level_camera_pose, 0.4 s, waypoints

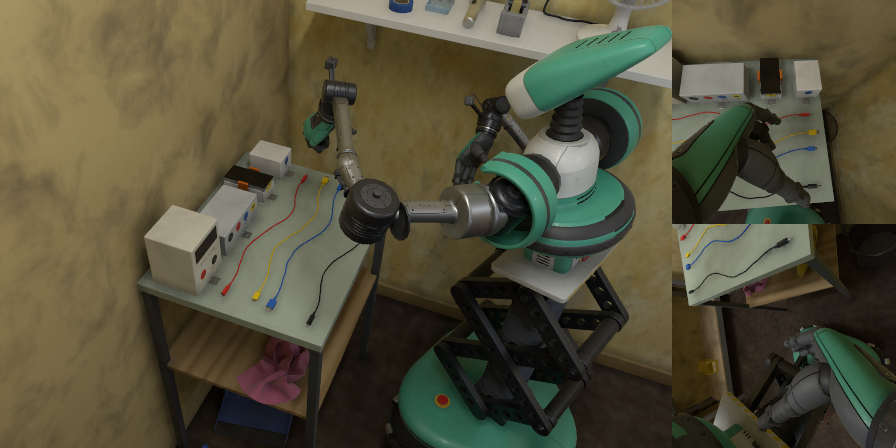R 424 978 1253, 7 24 -97, -62 77 15, 96, tips 15 -12 123, 21 106 124, 4 106 125, -13 107 122, -28 104 102. L 39 876 1265, 44 78 44, 89 -46 -8, 72, tips 15 12 123, 15 -105 124, 6 -44 79, -10 -40 70, -21 -38 65. Base. Camera 1901, 4 68 73, 100 -6 0
R606744563507524403438577515096t500500500i500500500m500500500r500500500l500500500 L510719566544578544589454492072t500500500i500500500m500500500r500500500l500500500 B500500500

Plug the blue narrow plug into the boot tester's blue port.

R606744563507525403438577515096 L510720566544579543589455492066t500496501i500509502m500500495r500500496l500499495
